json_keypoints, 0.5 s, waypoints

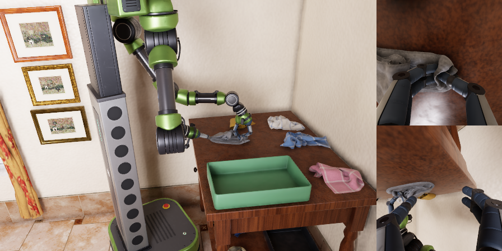R 319 -64 824, 69 46 -56, -55 83 1, 89, tips 0 -54 146, 12 52 147, -12 53 147. L 548 -132 776, -3 4 -100, 66 -75 -5, 0, tips 0 5 137, 12 -11 142, -12 -10 142. Base. Camera -327 -1252 1542, 39 81 -43, 89 -46 -5
{"right": {"points": [236.0, -118.8, 891.6, 348.8, -109.6, 823.8, 288.6, -18.3, 824.4], "thumb": [0.0, -53.9, 145.7], "index": [11.5, 52.5, 146.8], "middle": [-11.5, 52.5, 146.9]}, "left": {"points": [552.4, -137.1, 896.2, 555.1, -139.8, 775.9, 541.8, -124.9, 776.9], "thumb": [0.0, 4.9, 137.4], "index": [11.5, -10.9, 142.0], "middle": [-11.5, -10.4, 142.0]}, "base": [0.0, 0.0, 0.000]}

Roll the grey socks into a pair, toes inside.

{"right": {"points": [236.0, -118.9, 891.6, 348.9, -109.9, 823.9, 288.5, -18.3, 824.4], "thumb": [0.0, -53.7, 145.6], "index": [11.5, 52.6, 146.5], "middle": [-11.5, 52.6, 146.5]}, "left": {"points": [546.6, -131.2, 893.2, 549.3, -133.8, 772.8, 536.0, -118.9, 773.9], "thumb": [0.0, -10.8, 130.9], "index": [11.5, 5.2, 136.9], "middle": [-11.5, 6.9, 136.3]}}
